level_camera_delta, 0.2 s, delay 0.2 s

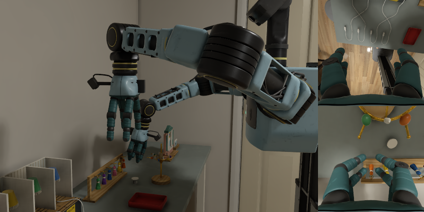R -98 399 1342, -20 98 5, -27 0 -96, 20, tips 19 -18 131, 19 18 131, -19 18 131, -19 -18 131. L -81 159 769, 0 100 0, 14 0 99, 112, tips 19 66 131, 19 -66 131, -19 -66 131, -19 66 131. Base. Camera 1290, 0 13 99, 100 -1 0

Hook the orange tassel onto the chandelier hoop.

R488510507500496500499i500500500m500499500r500500500 L500500500 B500500500
